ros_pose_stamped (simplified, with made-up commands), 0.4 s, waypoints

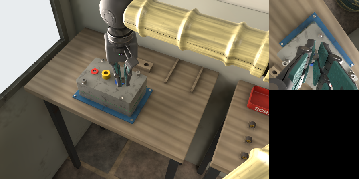R 599 -164 156, 1 0 -100, -32 95 0, 9. Camera 116 -295 707, 62 12 -77, 20 -98 0
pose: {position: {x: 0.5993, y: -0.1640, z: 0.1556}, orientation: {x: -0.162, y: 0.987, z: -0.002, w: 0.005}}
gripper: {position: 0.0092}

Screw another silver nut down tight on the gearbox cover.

pose: {position: {x: 0.5756, y: -0.1654, z: 0.1311}, orientation: {x: -0.198, y: 0.980, z: -0.003, w: -0.001}}
gripper: {position: 0.0004}
